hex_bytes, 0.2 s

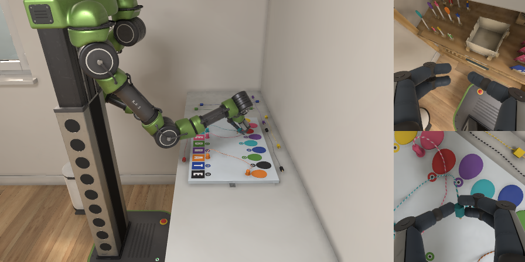R 197 693 1211, 31 91 28, 67 0 -74, 8, tips 0 -15 129, 12 6 130, -12 14 130. L -177 846 1382, 47 78 41, 38 25 -89, 25, tips 0 22 129, 12 -20 130, -12 -21 130. Base. Camera 1629, -1 50 87, 100 3 0

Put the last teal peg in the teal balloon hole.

81C7F67B17EA9B67CCFFF800800800800800800800800800800800800800800800CCB800800800800800800800800800800800800
